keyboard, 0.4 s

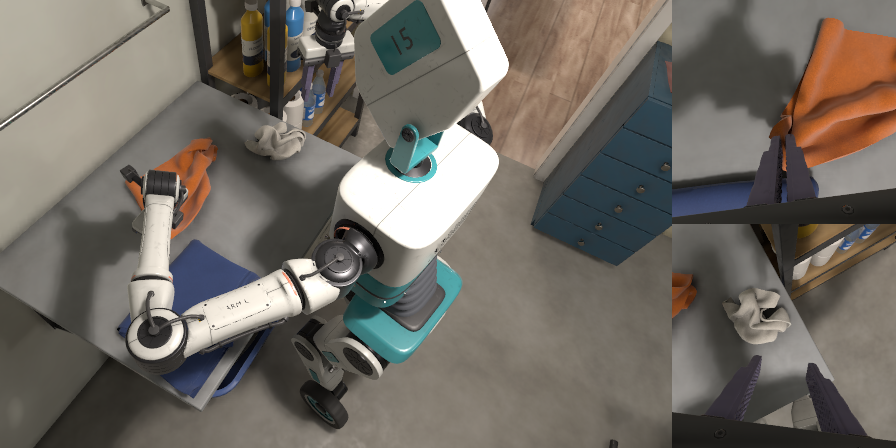R 49 799 930, -7 100 5, 91 4 42, 60. L -306 963 580, -23 95 19, 43 -8 90, 6. Base. Camera 1201, 10 83 55, 99 -12 0

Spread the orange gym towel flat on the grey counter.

R> d1 L> d5 w41 e4 B 0 0 4.0
